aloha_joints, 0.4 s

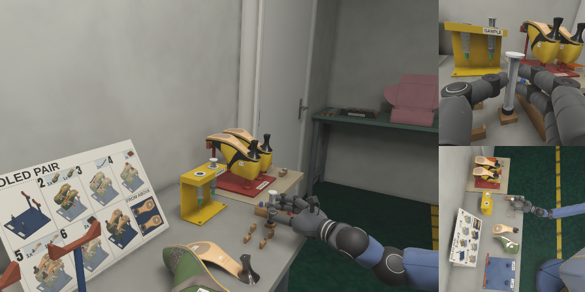R joints 40 32 -75 105 29 -24 128, 860 89 930, 85 52 -1, 52 -85 5, 5, tips 0 -15 174, 15 14 177, -15 12 177. Torso joints 728. Base. Camera -11 377 1380, 95 -12 -28, -12 -99 2
[0.690, 0.551, -1.317, 1.828, 0.513, -0.418, 2.226, 0.04, 0.000, -0.015, 0.174, 0.015, 0.014, 0.177, -0.015, 0.012, 0.177, 0.728, 0.000, 0.000, 0.000]

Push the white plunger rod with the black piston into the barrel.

[0.699, 0.555, -1.311, 1.846, 0.503, -0.438, 2.228, 0.00, 0.000, 0.000, 0.168, 0.015, 0.001, 0.171, -0.015, -0.002, 0.171, 0.729, 0.000, 0.000, 0.000]
